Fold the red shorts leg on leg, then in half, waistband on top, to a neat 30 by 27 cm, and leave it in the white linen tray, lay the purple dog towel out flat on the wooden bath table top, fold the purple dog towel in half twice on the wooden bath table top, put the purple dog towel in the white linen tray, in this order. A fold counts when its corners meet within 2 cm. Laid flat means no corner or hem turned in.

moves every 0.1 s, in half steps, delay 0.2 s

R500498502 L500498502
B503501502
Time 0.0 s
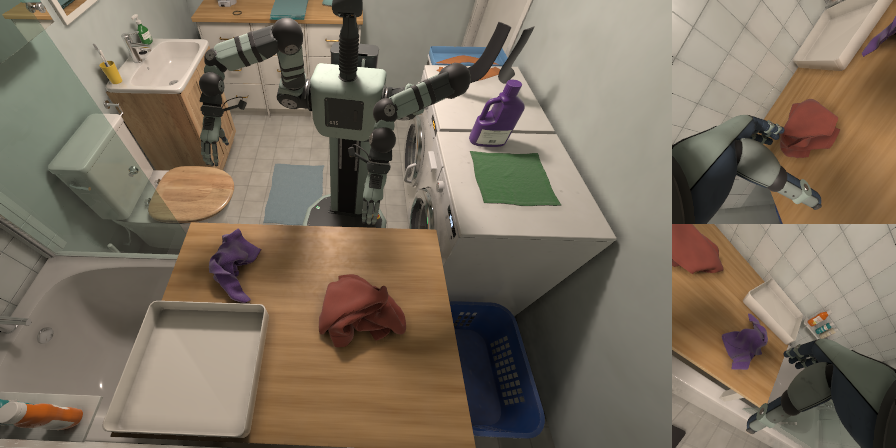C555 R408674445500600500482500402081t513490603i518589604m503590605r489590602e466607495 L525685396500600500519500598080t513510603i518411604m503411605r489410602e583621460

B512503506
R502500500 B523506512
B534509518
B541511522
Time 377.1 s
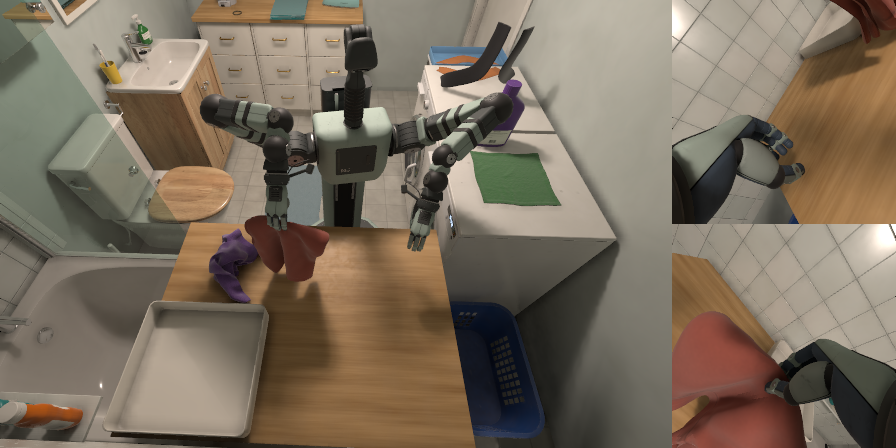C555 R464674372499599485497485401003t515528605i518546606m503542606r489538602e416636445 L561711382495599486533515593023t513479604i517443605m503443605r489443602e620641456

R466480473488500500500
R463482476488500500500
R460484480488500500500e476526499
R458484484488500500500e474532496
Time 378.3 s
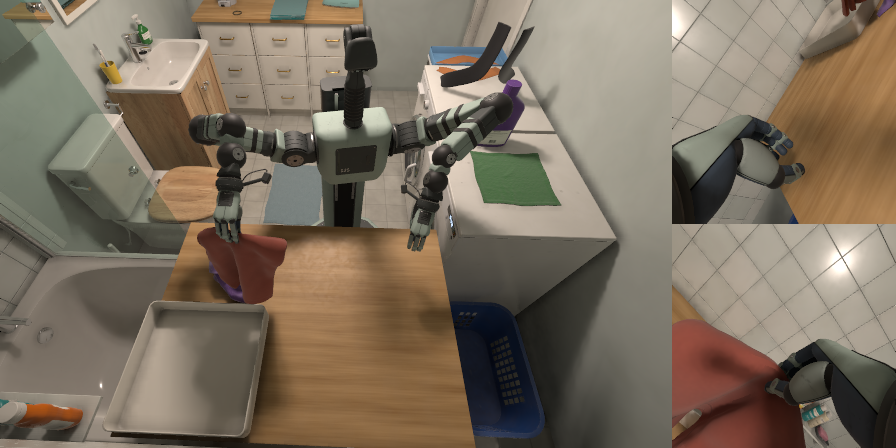C555 R435665357499592460496460408003t515528605i518546606m503542606r489538602e400656447 L561711382495599486533515593023t513479604i517443605m503443605r489443602e620641456

R454498485e489530492
R454498485e493522493
R453498487e493524493
R453500487e495522493
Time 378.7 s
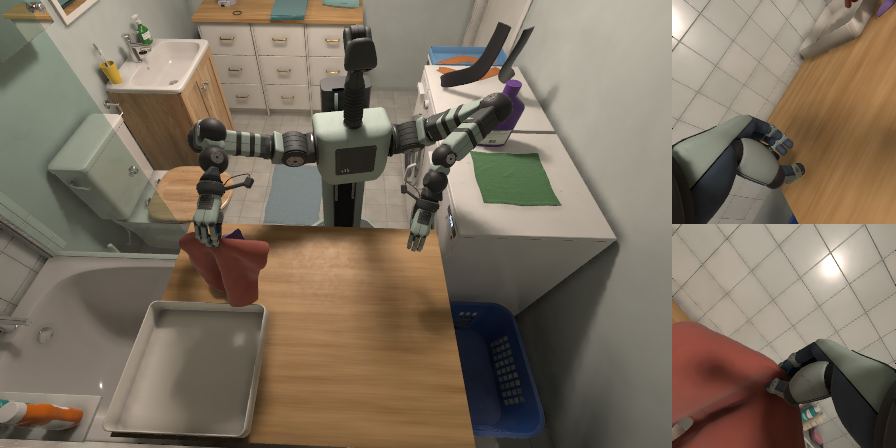C555 R424665352499590457497457410003t515528605i518546606m503542607r489538602e398663445 L561711381495599486533515593023t513479604i517443605m503443605r489443602e620641456

R456502486
R459504488
R465504491
R475502494
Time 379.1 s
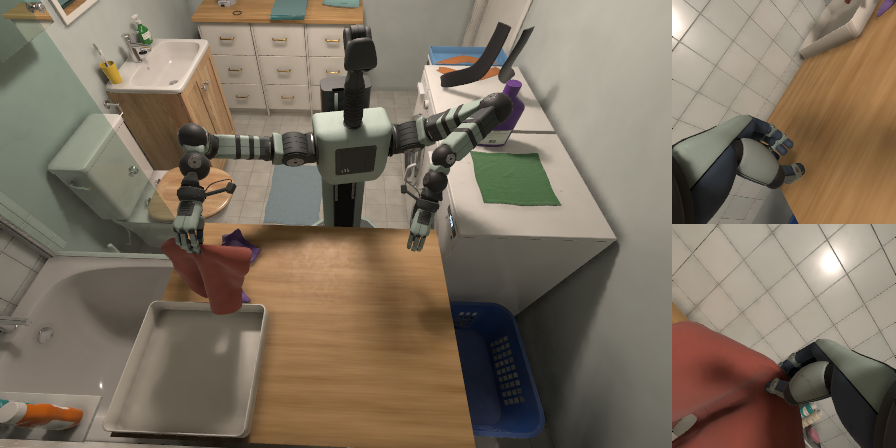C555 R413666349499590457497457410003t515528605i518546606m503542607r489538602e397666444 L561711382495599486533515593023t513479604i517443605m503443605r489443602e620641456

R484500498
R494498499
hold
R502496502
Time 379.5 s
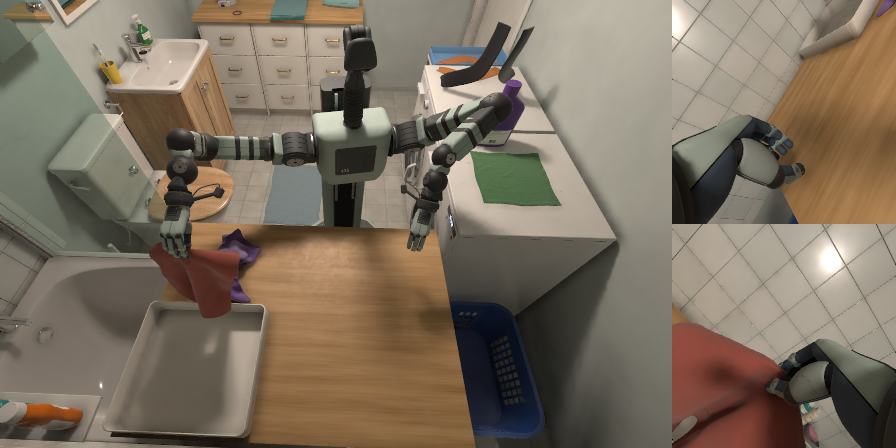C555 R408667347499590457497457410003t515528605i518546606m503542607r489538602e396667444 L561711382495599486533515593023t513479604i517443605m503443605r489443602e620641456

hold
hold
hold
hold
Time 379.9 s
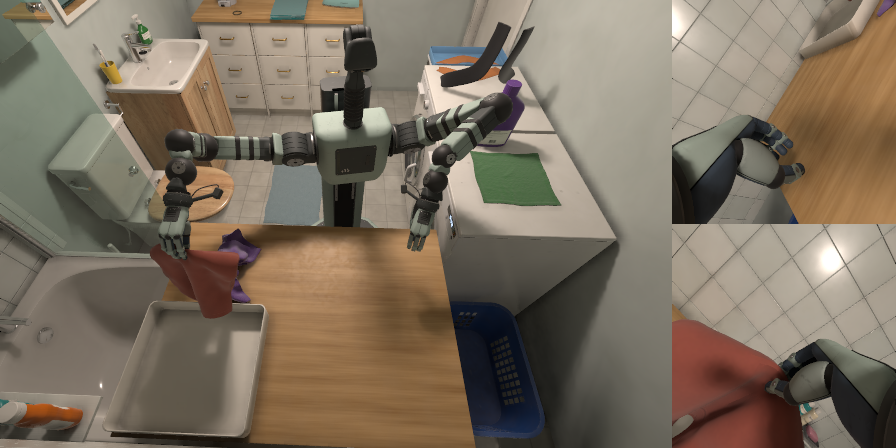C555 R408667347498590457497457410003t515528605i518546606m503542607r489538602e396667444 L561711382495599486533515593023t513479604i517443605m503443605r489443602e620641456

R505496505
R507494505
hold
hold
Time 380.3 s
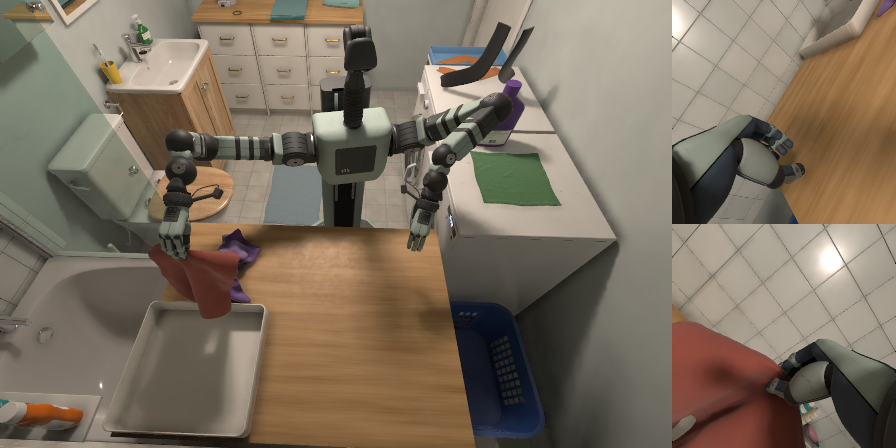C555 R408667347498590457496457410003t515528605i518546606m503542607r489538602e396667444 L561711382495599486533515593023t513479604i517443605m503443605r489443602e620641456

R504496503
hold
hold
E498499
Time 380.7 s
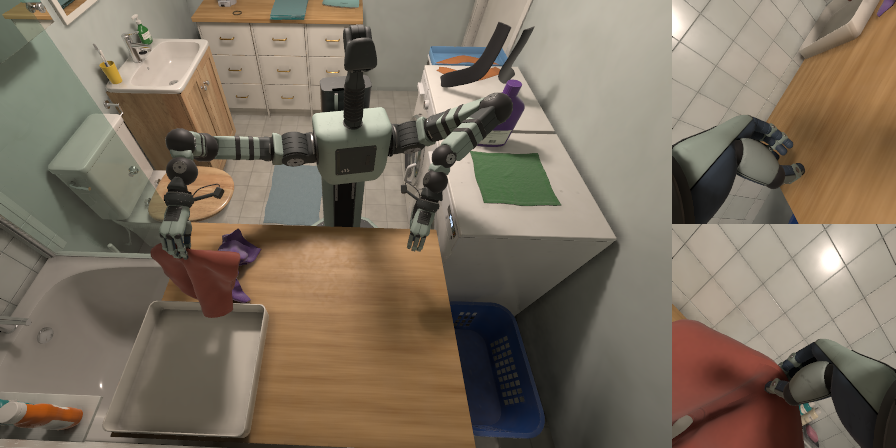C555 R408667347498590457496457410003t515528605i518546606m503542607r489538602e397667444 L561711382495599486533515593023t513479604i517443605m503443605r489443602e620641456

E482496
E454489
E420481
E392475
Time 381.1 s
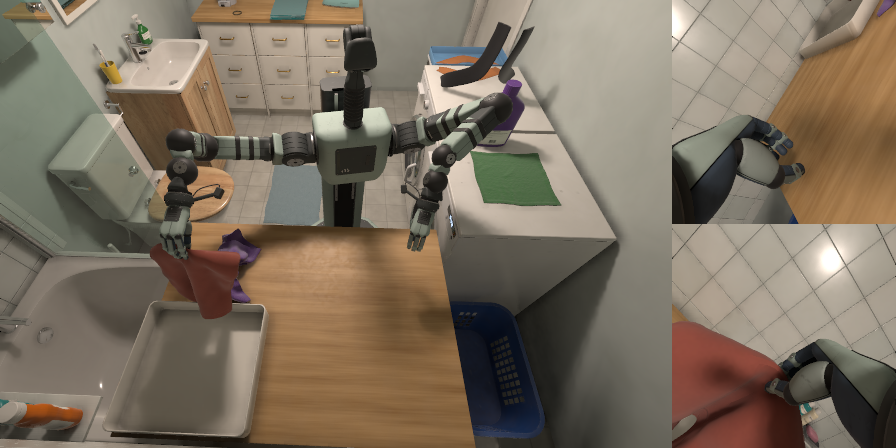C555 R408667347498590457497457410003t515528605i518546606m503542607r489538602e397667444 L561711382495599486533515593023t513479604i517443605m503443605r489443602e620641456

E376471
E375471
E390474
E420481
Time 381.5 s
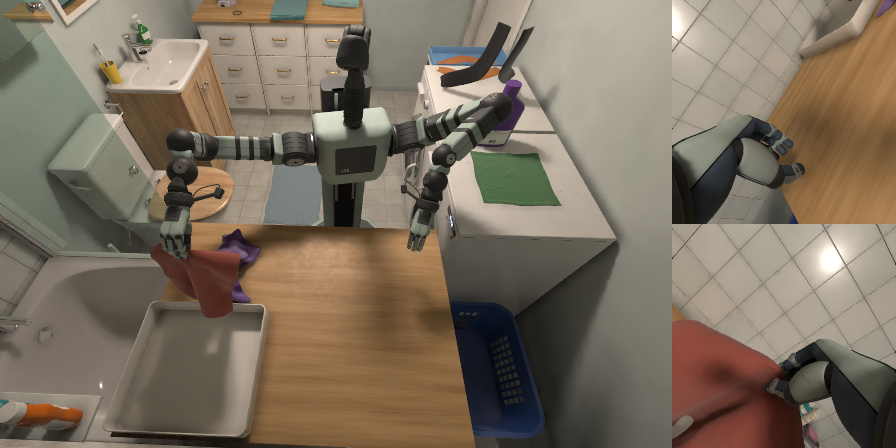C555 R408667347498590457497457410003t515528605i518546606m503542607r489538602e397667444 L561711382495599486533515593023t513479604i517443605m503443605r489443602e620641456

hold
hold
hold
hold
